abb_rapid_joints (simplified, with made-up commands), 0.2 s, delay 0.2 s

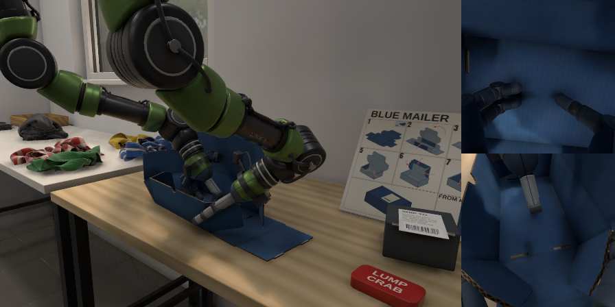R joints 9 9 58 37 -105 -19, 456 -115 41, 23 68 -69, 97 -20 12, 126, tips 0 -101 128, 12 101 130, -12 89 137. L joints -21 5 67 42 -56 84, 482 16 5, 21 1 -98, -5 -100 -2, 45, tips 0 32 130, 12 -31 131, -12 -30 131. Torso joints 774. Base. Camera -73 -619 330, 70 68 -21, 70 -72 1
T_ROB_R: MoveAbsJ [8.8,9.5,57.6,36.7,-105.3,-19.5], v10, fine, tool0;
T_ROB_R: g_MoveTo 126.1;
T_ROB_R: Set_thumb [0.0,-101.3,128.3];
T_ROB_R: Set_index [11.5,101.0,129.6];
T_ROB_R: Set_middle [-11.5,89.3,137.0];
T_ROB_L: MoveAbsJ [-20.8,5.1,67.0,41.5,-55.9,84.4], v10, fine, tool0;
T_ROB_L: g_MoveTo 45.0;
T_ROB_L: Set_thumb [0.0,31.7,129.5];
T_ROB_L: Set_index [11.5,-30.5,130.8];
T_ROB_L: Set_middle [-11.5,-30.3,130.6];
Set_torso [773.8];
Set_base [0.0,0.0,0.0];

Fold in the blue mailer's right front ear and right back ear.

T_ROB_R: MoveAbsJ [9.0,9.6,58.5,37.4,-105.8,-17.3], v20, fine, tool0;
T_ROB_R: Set_thumb [0.0,-91.2,134.5];
T_ROB_R: Set_index [11.5,95.2,133.0];
T_ROB_R: Set_middle [-11.5,92.6,134.9];
T_ROB_L: MoveAbsJ [-21.4,5.9,64.2,41.0,-53.9,84.2], v60, fine, tool0;
T_ROB_L: g_MoveTo 61.9;
T_ROB_L: Set_thumb [0.0,47.0,134.5];
T_ROB_L: Set_index [11.5,-30.8,130.9];
T_ROB_L: Set_middle [-11.5,-33.9,133.5];
Set_torso [772.8];
Set_base [0.0,-0.2,0.0];
